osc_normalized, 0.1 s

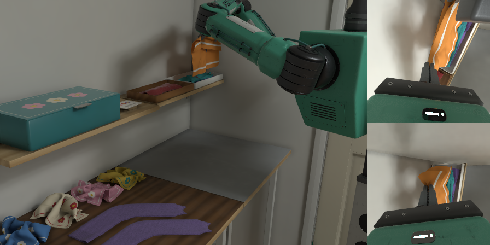R 849 -195 525, 71 3 -71, -63 -42 -65, 2. L 796 -49 541, 67 15 -73, -66 -33 -67, 2. Base. Camera -526 1200 689, 72 -63 -30, -65 -76 3

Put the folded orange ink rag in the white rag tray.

[0.013, 0.010, -0.035, 0.000, 0.000, 0.000, 0.97, 0.014, 0.011, -0.022, 0.000, 0.000, 0.000, 0.97, 0.000, 0.000, 0.000]
